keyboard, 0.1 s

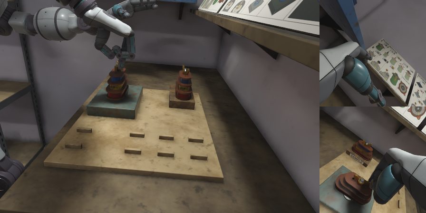R -111 183 665, 8 100 4, 99 -9 8, 0, tips 30 54 100, 26 60 154, 8 54 93. L -74 29 920, 70 -8 -71, -65 34 -68, 119, tips 21 14 152, 30 -130 154, 6 -130 154. Camera 350, 3 43 90, 100 -7 0

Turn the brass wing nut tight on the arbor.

R> a11 w4
